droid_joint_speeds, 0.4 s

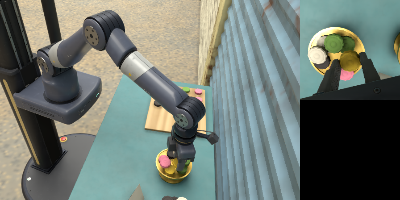R joints 16 58 50 1 72 -46, 639 -168 108, 0 1 -100, 50 -87 -1, 36. Torso joints 490. Base. Camera 699 -669 792, -25 71 -65, 93 37 5

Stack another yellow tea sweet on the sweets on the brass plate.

[0.01, 0.00, 0.00, 0.00, 0.00, -0.01, 0.70, 0.000, 0.000, 0.000, 0.000]
